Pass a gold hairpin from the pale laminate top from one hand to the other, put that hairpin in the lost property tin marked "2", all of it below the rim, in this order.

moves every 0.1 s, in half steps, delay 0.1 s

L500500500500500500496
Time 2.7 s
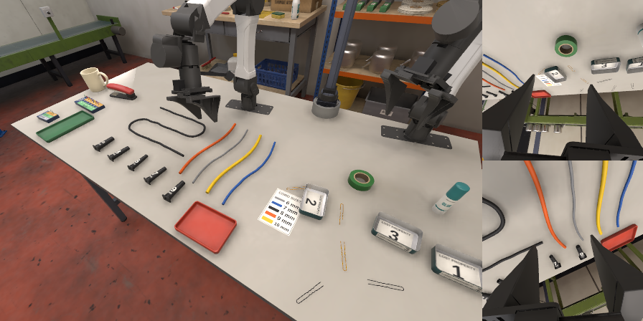C545 R467595395499590457571470436075 L592584363461589477545497411075

L496502493500498500500
L486504481499494503487
L470514457497486505500
L448522426494474508485
L427528399491464513500
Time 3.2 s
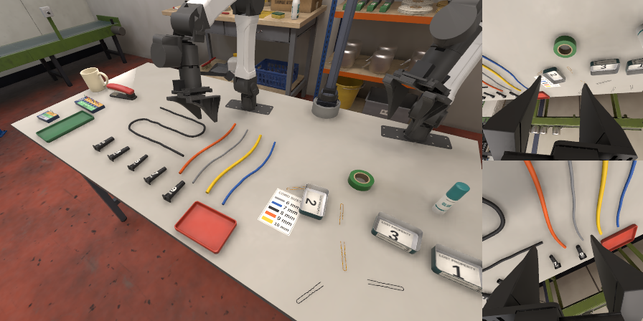C545 R467595395499590457571470436075 L591585361462590477548497412047

L410532377488456516486
L399530364485452519500
L395528357482448522488
L394526355482446522500
L396526354482446522493
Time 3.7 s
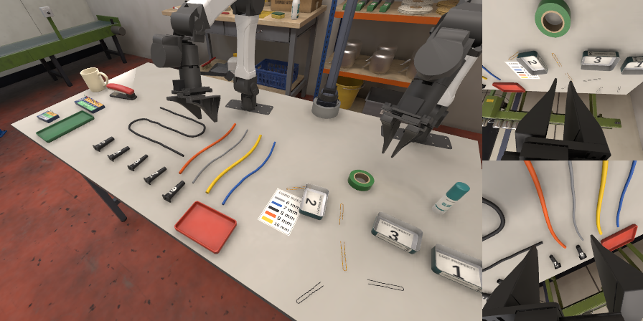C545 R467595395499590457571470436075 L577594342466588466567497426017

L396526354482446522500
L401528355483444520500
L403530354483444520500
L405532354483444520500
L408536359485444519500
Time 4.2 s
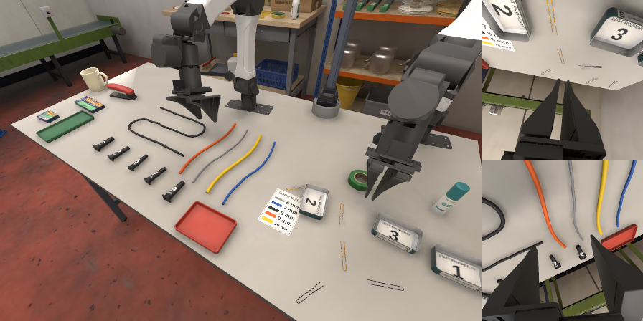C545 R467595395499590457571470436075 L558601316471582450586500449010

L410540364486446517500
L427548391491454511500
L455560428497466503500
L482562464503476497500
L500554485
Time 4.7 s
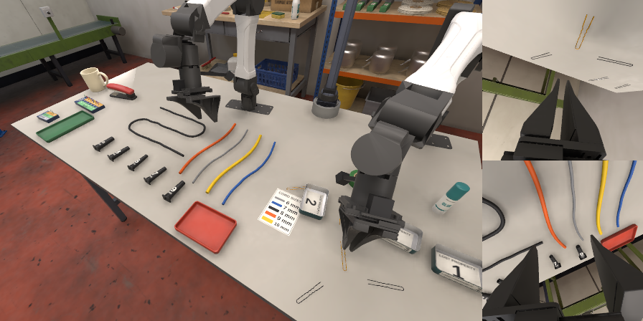C545 R467595395499590457571470436075 L543610296479577440596504472010

L505536496
L506520498503494497500
hold
L504508499
hold
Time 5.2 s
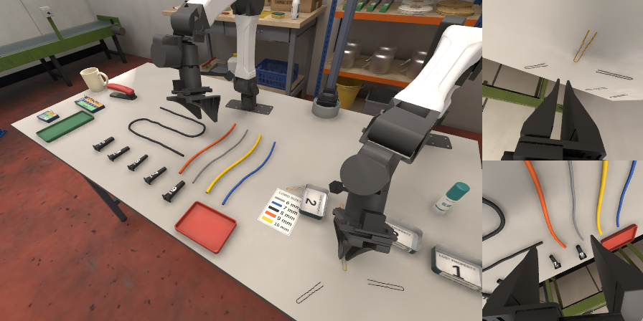C545 R467595395499590457571470436075 L543615295483578440597503476010

hold
L506510500501498497500
L511516501503498497500
L515526500506498494500
L517538501508500493500
L517540501510502493500
L516538504510502493500
L512530505
